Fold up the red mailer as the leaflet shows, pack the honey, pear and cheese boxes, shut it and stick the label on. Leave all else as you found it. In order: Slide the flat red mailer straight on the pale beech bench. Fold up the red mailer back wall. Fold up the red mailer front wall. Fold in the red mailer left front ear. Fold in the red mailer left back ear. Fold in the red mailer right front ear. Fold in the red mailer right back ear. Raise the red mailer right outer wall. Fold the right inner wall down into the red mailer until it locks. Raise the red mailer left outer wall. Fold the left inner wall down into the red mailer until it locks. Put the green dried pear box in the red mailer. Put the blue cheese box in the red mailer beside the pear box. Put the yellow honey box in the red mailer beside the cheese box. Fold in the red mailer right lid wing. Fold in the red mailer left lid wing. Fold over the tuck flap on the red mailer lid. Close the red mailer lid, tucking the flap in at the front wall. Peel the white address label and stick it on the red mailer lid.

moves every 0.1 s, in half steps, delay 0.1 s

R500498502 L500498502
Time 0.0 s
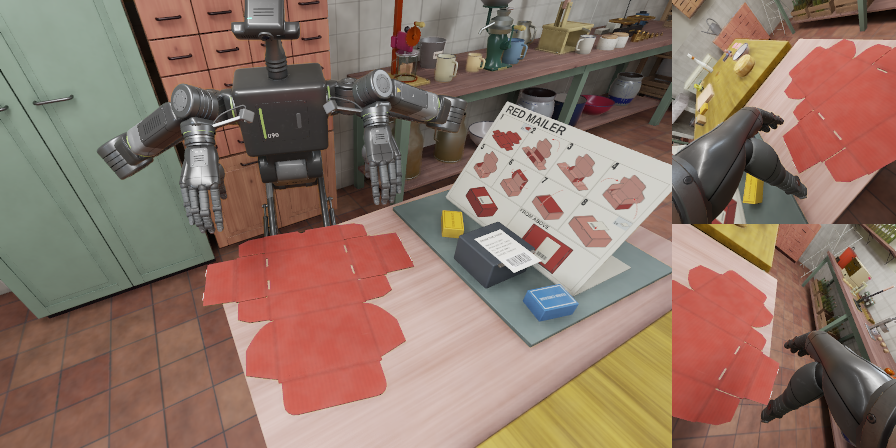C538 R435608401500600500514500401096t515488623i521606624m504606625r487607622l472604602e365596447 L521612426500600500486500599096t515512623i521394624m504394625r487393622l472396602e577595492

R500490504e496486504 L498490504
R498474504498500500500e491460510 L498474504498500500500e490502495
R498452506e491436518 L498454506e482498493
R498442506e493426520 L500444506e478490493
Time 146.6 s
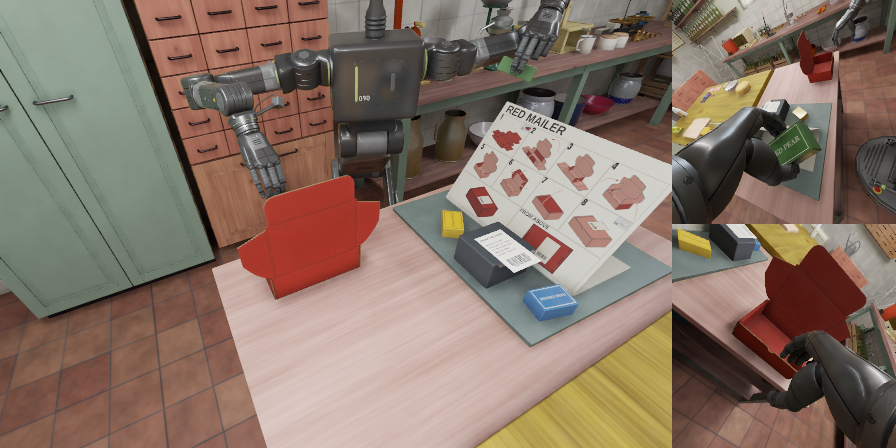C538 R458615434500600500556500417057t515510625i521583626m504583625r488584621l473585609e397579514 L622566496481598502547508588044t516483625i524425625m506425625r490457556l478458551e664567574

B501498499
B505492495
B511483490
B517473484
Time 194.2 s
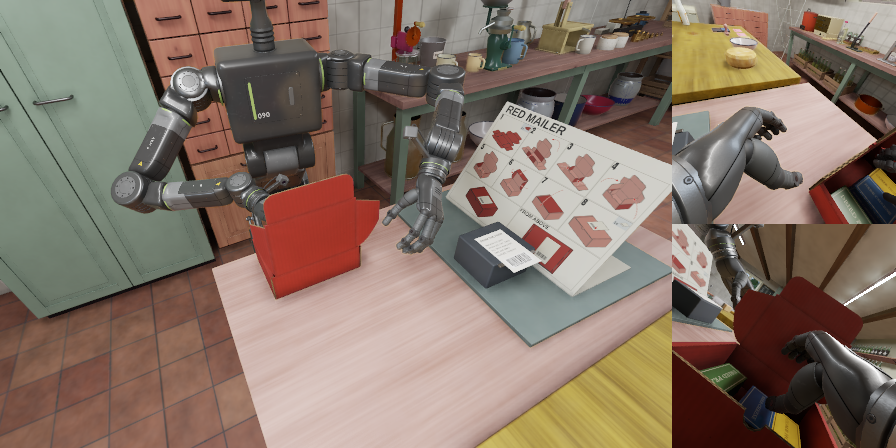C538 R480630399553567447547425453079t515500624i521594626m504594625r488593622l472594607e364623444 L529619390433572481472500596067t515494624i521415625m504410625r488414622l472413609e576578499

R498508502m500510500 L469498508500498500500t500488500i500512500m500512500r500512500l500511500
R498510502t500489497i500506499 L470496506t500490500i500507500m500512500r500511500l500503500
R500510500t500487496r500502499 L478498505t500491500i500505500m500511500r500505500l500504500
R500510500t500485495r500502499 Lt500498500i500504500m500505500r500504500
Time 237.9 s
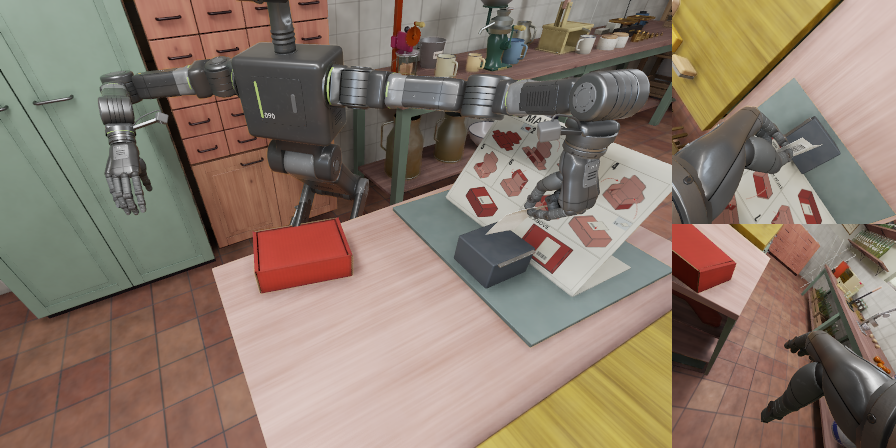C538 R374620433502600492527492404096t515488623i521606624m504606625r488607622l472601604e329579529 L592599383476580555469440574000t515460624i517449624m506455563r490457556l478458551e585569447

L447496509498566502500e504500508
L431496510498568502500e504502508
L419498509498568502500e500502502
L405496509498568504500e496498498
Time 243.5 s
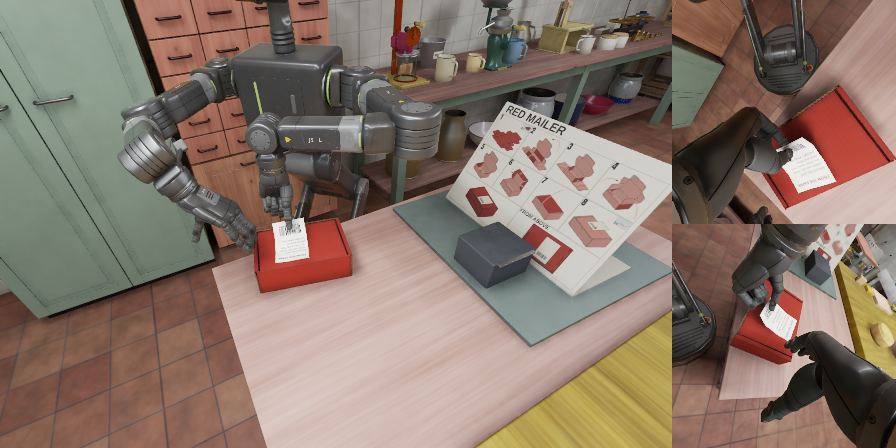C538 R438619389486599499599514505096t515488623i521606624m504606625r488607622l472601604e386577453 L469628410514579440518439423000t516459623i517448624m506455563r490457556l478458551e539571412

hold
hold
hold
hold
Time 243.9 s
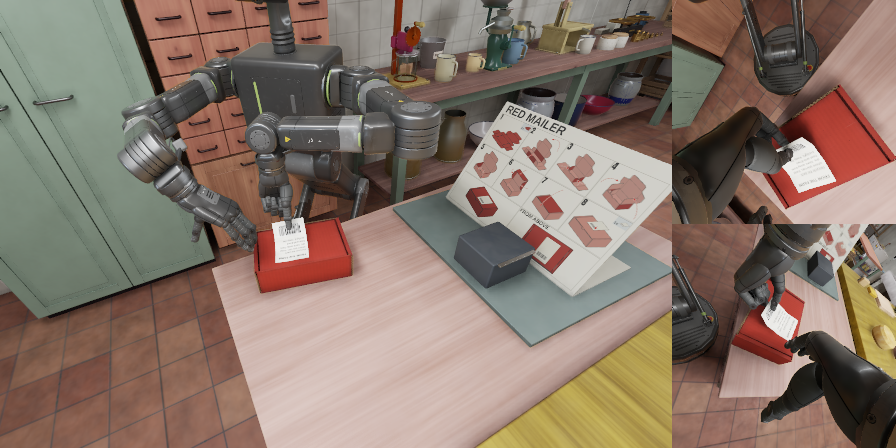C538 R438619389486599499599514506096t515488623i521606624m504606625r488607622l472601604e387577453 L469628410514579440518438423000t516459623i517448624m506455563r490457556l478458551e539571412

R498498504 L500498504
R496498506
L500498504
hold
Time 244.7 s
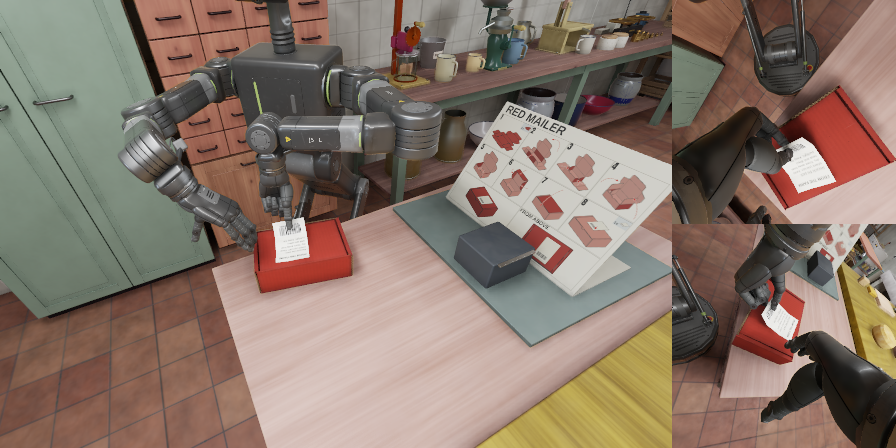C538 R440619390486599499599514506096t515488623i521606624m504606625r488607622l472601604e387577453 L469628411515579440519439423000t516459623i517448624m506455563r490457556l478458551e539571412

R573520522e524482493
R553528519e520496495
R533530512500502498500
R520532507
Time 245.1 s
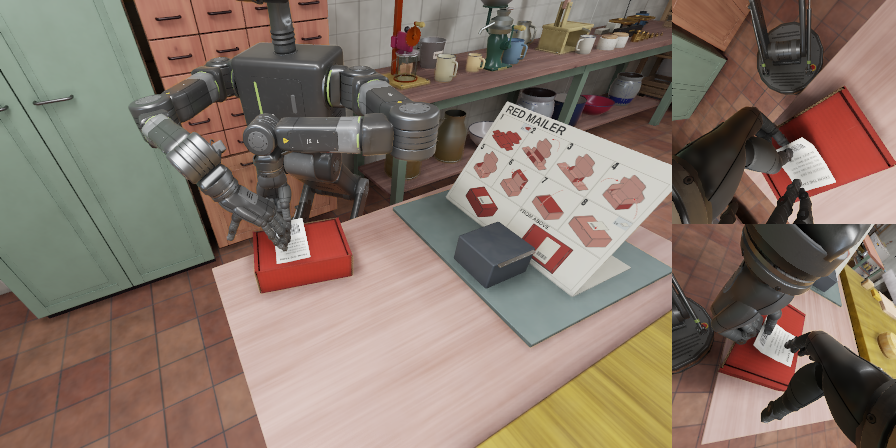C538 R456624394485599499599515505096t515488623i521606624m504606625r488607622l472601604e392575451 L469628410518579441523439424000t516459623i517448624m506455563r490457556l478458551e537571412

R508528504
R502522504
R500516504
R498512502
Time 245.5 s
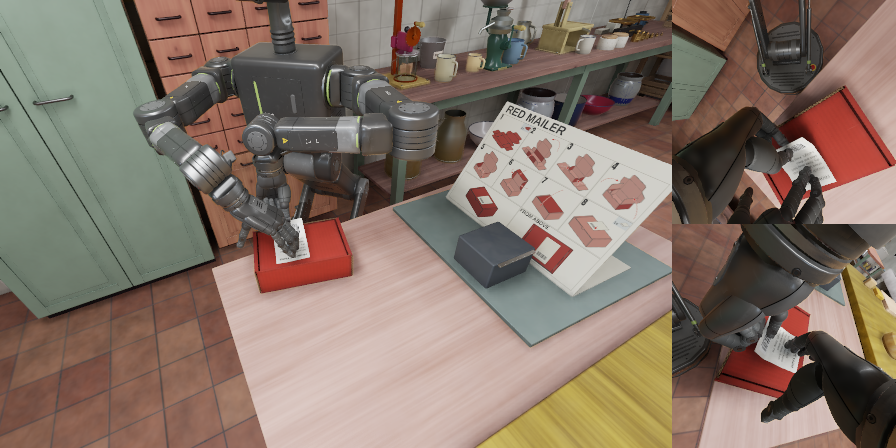C538 R459630395486599500599514504096t515488623i521606624m504606625r488607622l472601604e393578451 L468628410518579441522439424000t516459623i517448624m506455563r490457556l478458551e537571412

R498512502
hold
Rm500502501
hold
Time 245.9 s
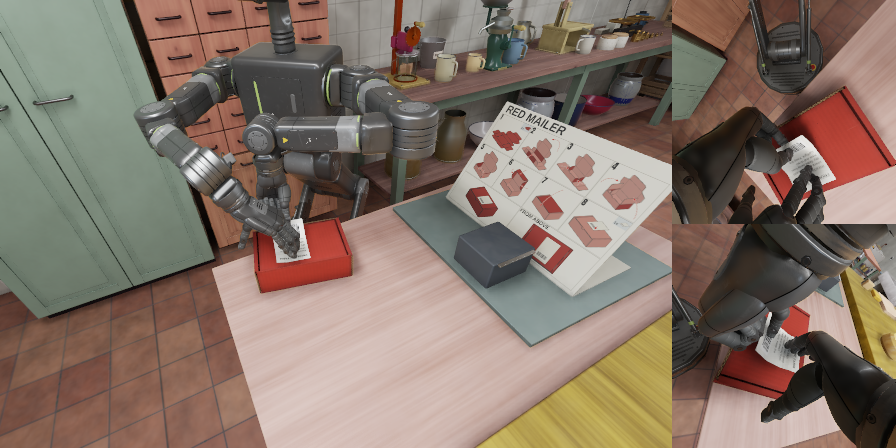C538 R459630395488599499599512504096t515488623i521606624m504605624r488607622l472601604e393579451 L468628410518579441522439424000t516459623i517448624m506455563r490457556l478458551e538571412

hold
R496512504m499503501 Lt501494498i501504499
Lt500498500i500501500
Rm499504501 Lt500501500i500499500
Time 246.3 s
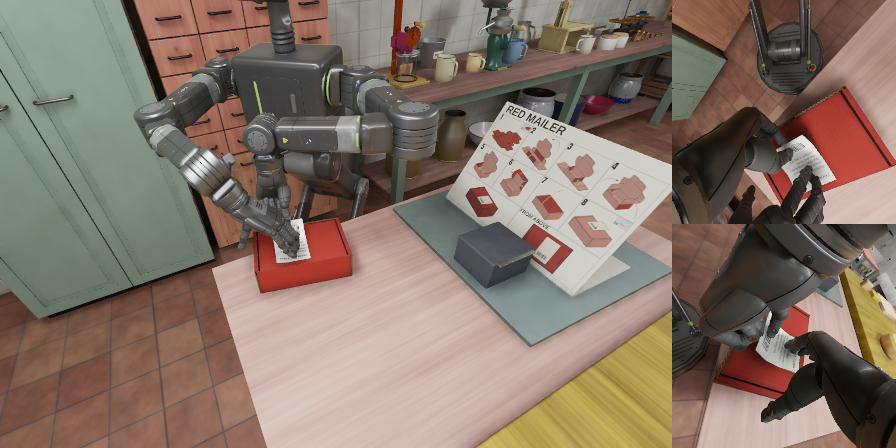C538 R459630395489599499599511504096t515488623i521606624m504605625r488607622l472601604e393580451 L468628410518579441522439424000t516459623i517448625m506455563r490457556l478458551e538571412

R498512502 Lt500502500
Lt500502500i500498500
Lt500503500i499497500
Rm499505501 Lt500505500i499493500m500500502r500501502l500501501
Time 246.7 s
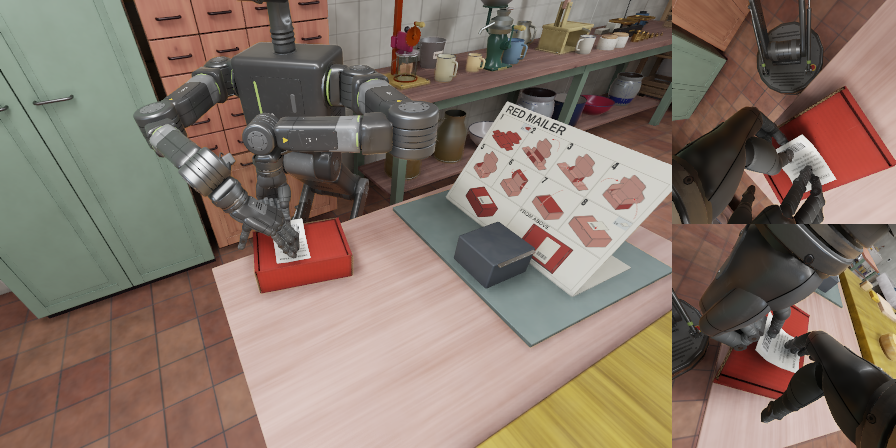C538 R459630395489599499599511504096t515488623i521606624m504605625r488607622l472601604e393580451 L468628410518579441522439424000t516461623i517446624m506455563r490457556l478458551e538571412

Lt500506500i498491500m500501505r500502504l500501503
Lt500505501i498491501m500501504r500501503l501502506
Rm499506500 Li498492501m500501507r500501506l501501504
L497498510t500502501i499493501m500500504
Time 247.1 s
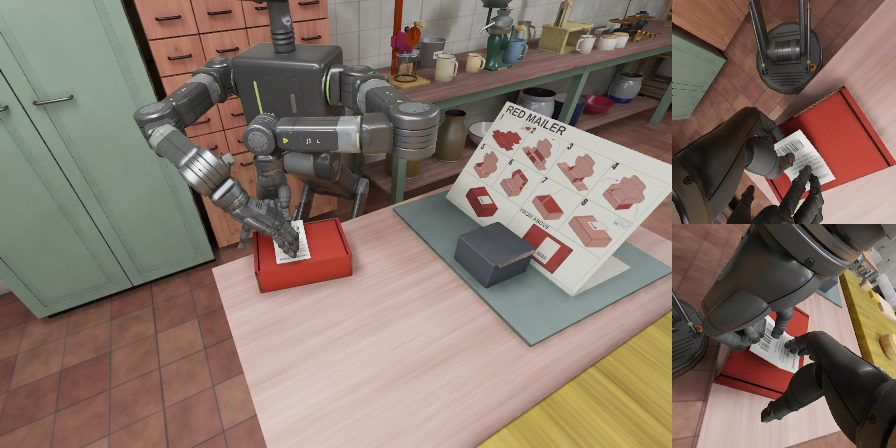C538 R459630395489599499599511504096t515488623i521606624m504605626r488607622l472601604e392580451 L469628410518579441522438424005t515467624i516438625m507456567r490459559l478460555e538571412

Rm499507500 L495500516i499495501m500499504r500500504l501501503
L492500528m500500502r500500502
Rm498507500 L490496541m500500502r500500502
Rm498508500 L489482553i500502500m500500502l500500502
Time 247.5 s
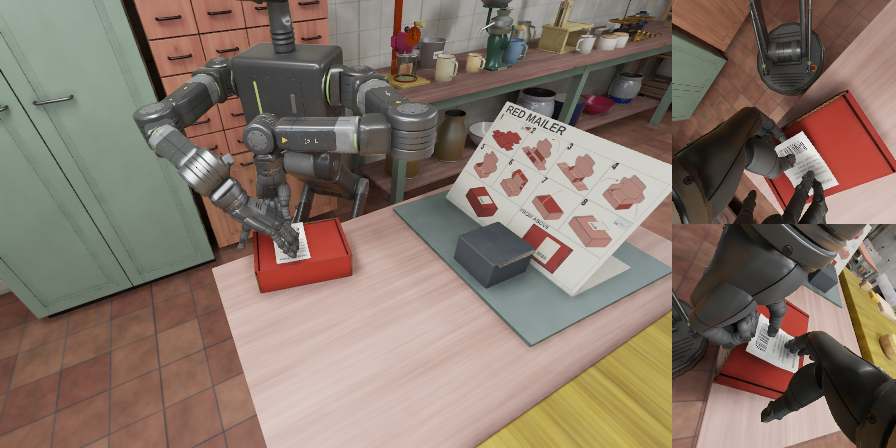C538 R459630395489599499599511504096t515488623i521606624m504605626r488607622l472601604e392580451 L468628413518579441522438424009t515469625i515433626m507456572r490459564l479461558e537571411

R498512502 L491470558502496502500i501504500r500500501
R498502502 L504464540512484509500
R500492504m499507499 L525468519525470515500
R499486518 L556472509533458520500e602506534
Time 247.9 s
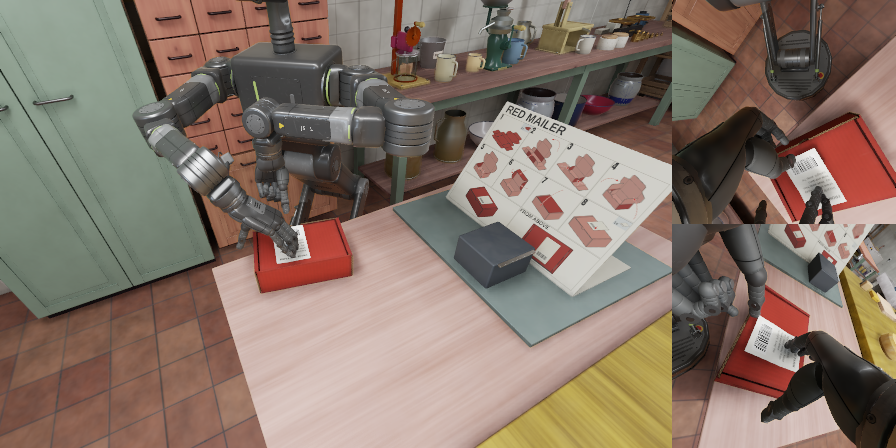C538 R458630395489599499599511504096t515488623i521606624m503609626r488607622l472601604e392580451 L467623422519582446530443423007t515469625i516437626m507456574r490459565l479461560e535570411

R496484536m500500499 L582474511535456522500e631508556
R489492547m501495500 L597474514535456522500e648512579
R487502545m501494500 L603476514535456522500e645516599
R490518529 L606476508533452522500e637516616
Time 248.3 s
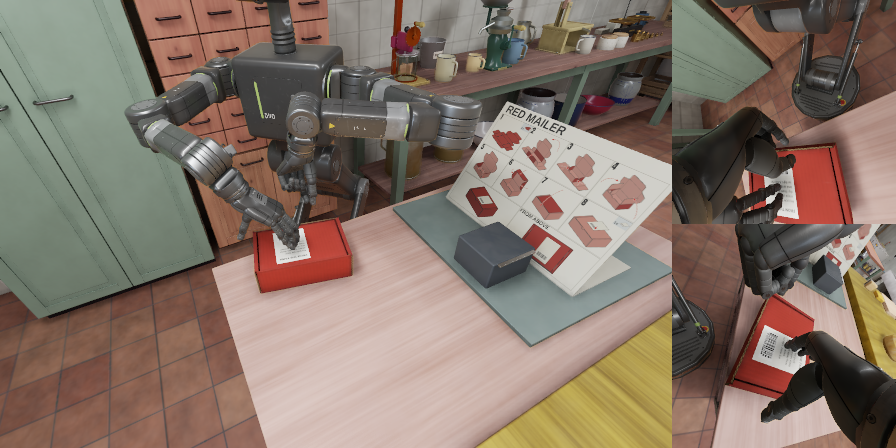C538 R458628401486599499599514504096t515488623i521606624m503609625r488607622l472601604e387578452 L484618425517595474560469426007t515469625i516437626m507456574r490459566l479461560e560571421

R495528512 L602472496529450524500e619508625
R500520502 L606470476525448525500
L602470462519452523500
R496514502m500501502 L568480468511468515500
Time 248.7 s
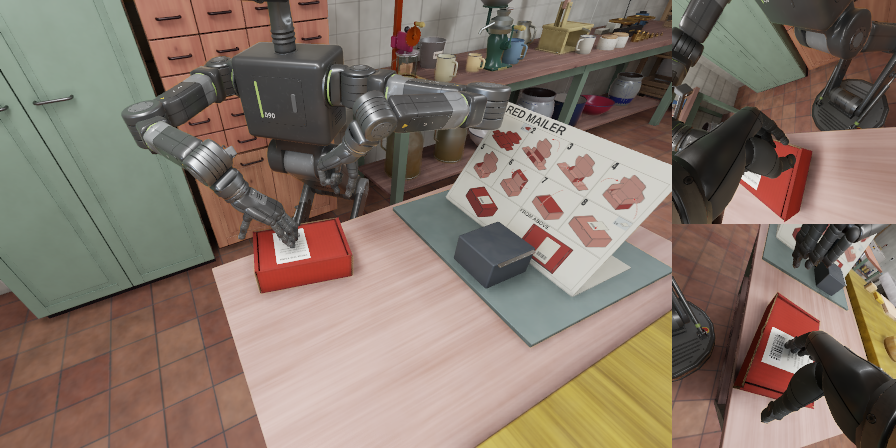C538 R457631404488599499599512504096t515488623i521606624m504605624r488607622l472601604e384580454 L505613424504600497586495449007t515469625i516437626m507456574r490459566l479461560e584573446

R496512502m500502502 L525492485
R494500500
R494490504
R493486518m500502501e494478502
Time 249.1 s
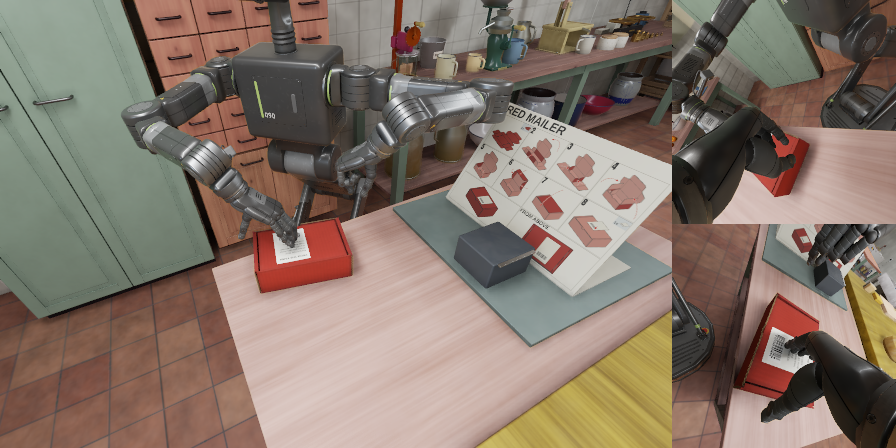C538 R457630404488599499599512504096t515488623i521606624m504607626r488607622l472601604e383580454 L511612421500600500590500457007t515469625i516437626m507456574r490459566l479461560e589573455

R494484536e480480507
R489492545m500499499
R489506543
R492518528
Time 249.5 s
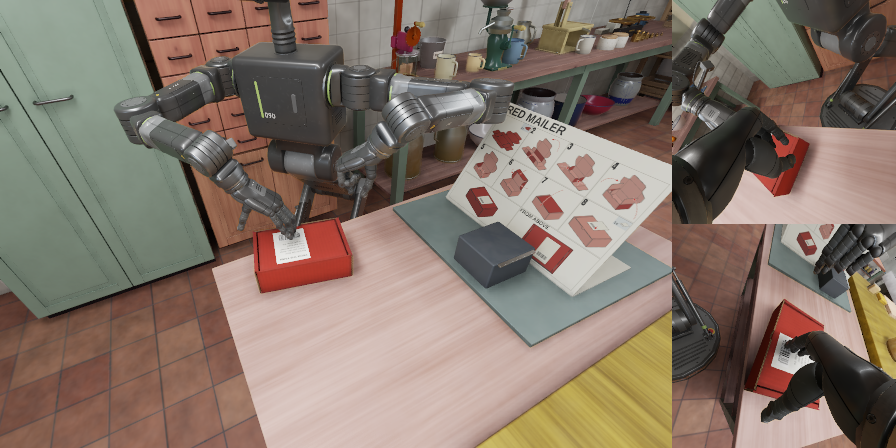C538 R455629410486599499599514504096t515488623i521606624m504607626r488607622l472601604e379577455 L511612421500600500590500457007t515469625i516437626m507456574r490459566l479461560e589573455

R497526512
R500518502
R498516502
Rm500502501
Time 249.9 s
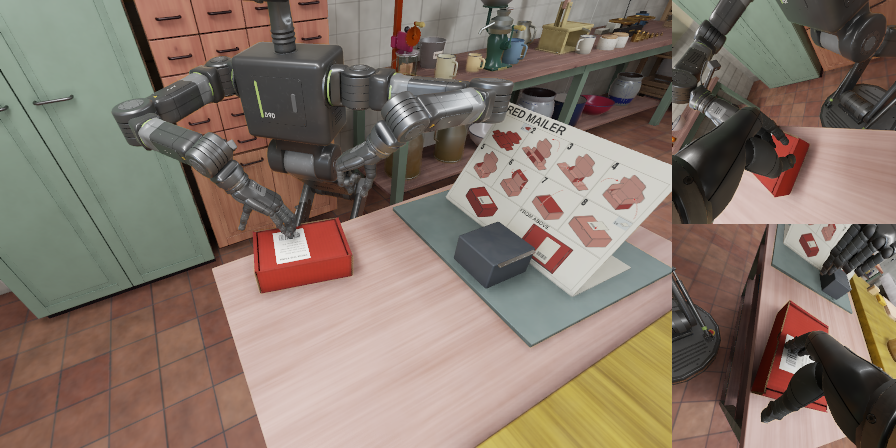C538 R455631413488599499599512504096t515488623i521606624m504605624r488607622l472602604e376579457 L511611421500600500590500457007t515469625i516437626m507456574r490459566l479461560e589573455

hold
Rm500503502
hold
Rm500504502
R496514502 L498498498
Rm500505501
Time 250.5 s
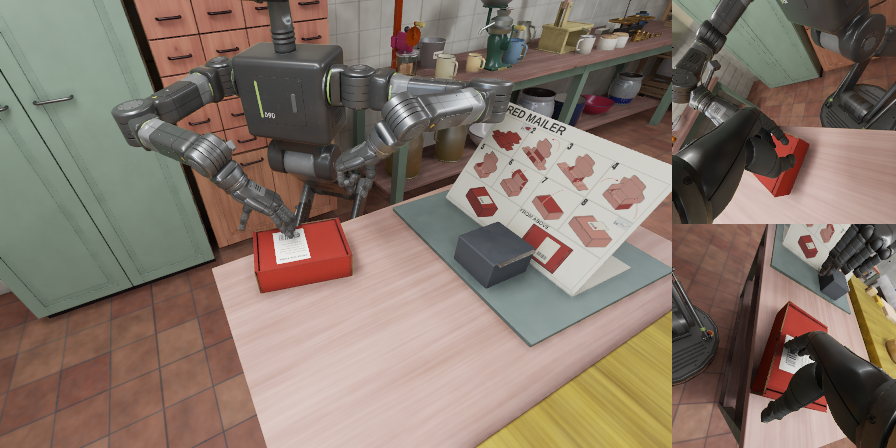C538 R455631413489599499599511504096t515488623i521606624m504604625r488607622l472602604e376580457 L511611421500600500590500457007t515469625i516437626m507456574r490459566l479461560e589573455

hold
Rm500505500
Rm500506500
hold
R498502502 Lt499505500i499496500
R498480502m500506500 L498498500t499511500i499490500
R482450497502502506500m501506500 Lt500515500i500485500
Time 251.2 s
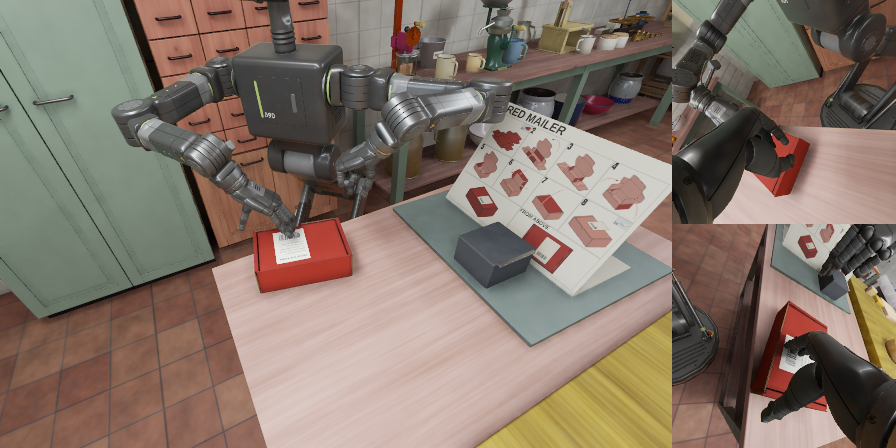C538 R455631413489599499599511504096t515488623i521606624m504606626r488607622l472602604e376580457 L511611421500600500590500457008t515470625i516436626m507456574r490459566l479461560e589573455

R451420489500506502500m500499500e473452512 Lt500517500i500483500
R427426484498520496500m500496500 Lt500518500i500482500
R423460479495540488500 Lt500519500i500482500
R432490472495556482500 Lt500519500i500485500
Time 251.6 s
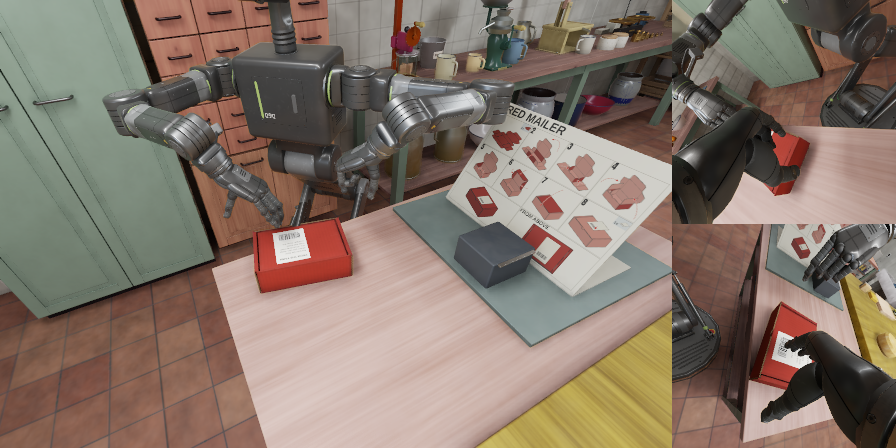C538 R447619410488599500599512498096t515488623i521606624m504609626r488607622l472602604e371573459 L511611420500600500590500457038t515489625i515417626m507456574r490459566l479461560e589573455

R438502464493562480500 Lt500517498i500484497
R448506459493562482500e452506539
R457512453493562482500e464502530
R470508462495548484500
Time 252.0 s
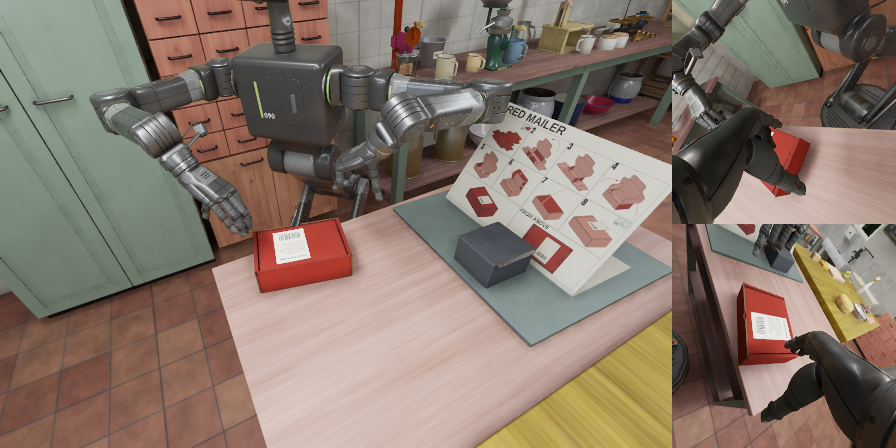C538 R435619403501600498591499458096t515488623i521606624m504607626r488607622l472602604e358575468 L510611420500600500590500457068t514510624i515398625m507456574r490459566l479461560e589573455

R485506481497526490500
hold
hold
hold
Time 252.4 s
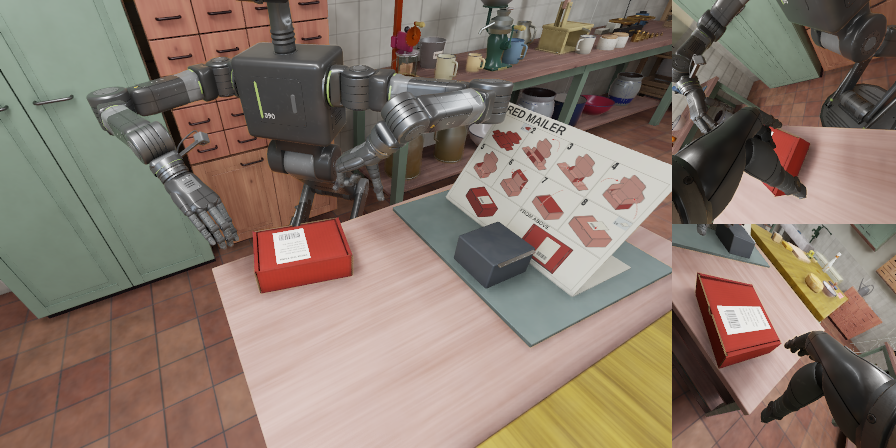C538 R431620398507600494579491439096t515488623i521606624m504607626r488607622l472602604e355575471 L510611420500600500590500457069t514512623i515399625m507456574r490459566l479461560e589573455

hold
hold
L498498504
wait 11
L498498504
hold
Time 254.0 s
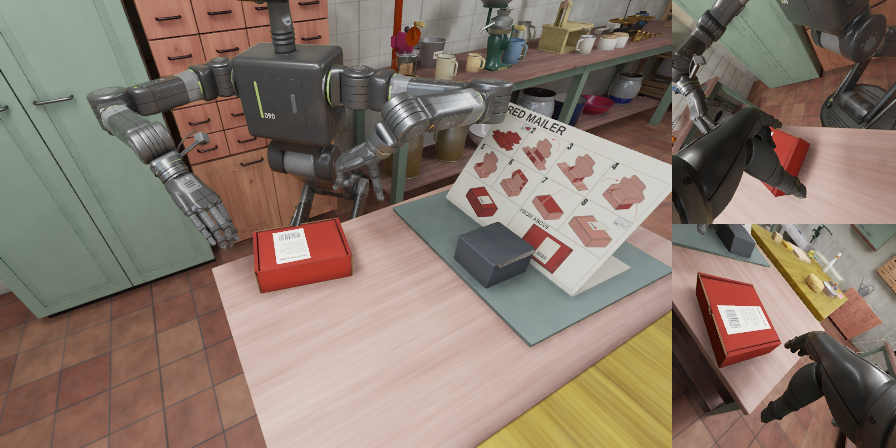C538 R431620398507600494579491439096t515488623i521606624m504607626r488607622l472602604e355575471 L510611421500600500590500457069t514512623i515399625m507456574r490459566l479461560e589573455

hold
hold
hold
hold
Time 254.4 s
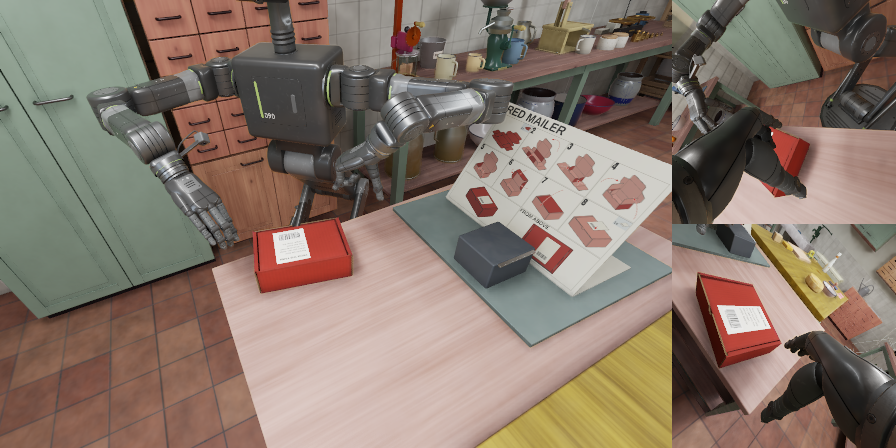C538 R431620398507600494579491439096t515488623i521606624m504607626r488607622l472602604e355575471 L510612421500600500590500457069t514512623i515399625m507456574r490459566l479461560e589573455

hold
hold
hold
hold
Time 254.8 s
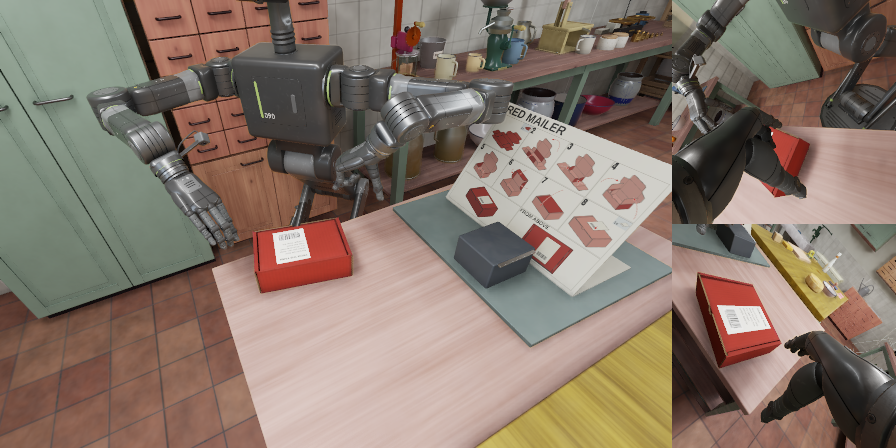C538 R431620398507600494579491439096t515488623i521606624m504607626r488607622l472602604e355575471 L510612421500600500590500457069t514512623i515399625m507456574r490459566l479461560e589573455

done
